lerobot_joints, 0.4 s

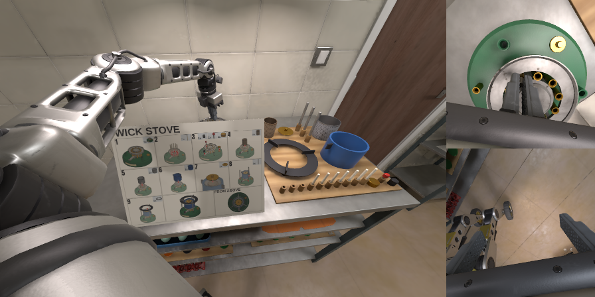R joints 139 103 -116 134 -81 113 -145, 250 -379 213, 0 0 -100, 0 -100 0, 110. L joints 99 44 -113 49 -72 72 -10, 598 413 142, 17 -4 -98, -22 -98 0, 6. Torso joints 458. Base. Head 33 41. Camera 111 46 479, 63 41 -66, 54 -84 0
{"right_j1.pos": 138.5, "right_j2.pos": 103.2, "right_j3.pos": -115.5, "right_j4.pos": 134.3, "right_j5.pos": -81.4, "right_j6.pos": 112.7, "right_j7.pos": -144.7, "right_grip.pos": 100, "left_j1.pos": 99.4, "left_j2.pos": 44.0, "left_j3.pos": -113.1, "left_j4.pos": 49.2, "left_j5.pos": -72.1, "left_j6.pos": 72.0, "left_j7.pos": -10.1, "left_grip.pos": 5, "t1.pos": 458.0, "forward.pos": 0.0, "left.pos": 0.0, "turn_left.pos": 0.0, "pan.pos": 33.0, "tilt.pos": 41.1}

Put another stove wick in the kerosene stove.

{"right_j1.pos": 138.5, "right_j2.pos": 103.2, "right_j3.pos": -115.5, "right_j4.pos": 134.3, "right_j5.pos": -81.4, "right_j6.pos": 112.7, "right_j7.pos": -144.7, "right_grip.pos": 100, "left_j1.pos": 99.4, "left_j2.pos": 43.7, "left_j3.pos": -113.3, "left_j4.pos": 49.0, "left_j5.pos": -72.4, "left_j6.pos": 72.2, "left_j7.pos": -10.0, "left_grip.pos": 15, "t1.pos": 458.0, "forward.pos": 0.0, "left.pos": 0.0, "turn_left.pos": 0.0, "pan.pos": 33.0, "tilt.pos": 41.1}
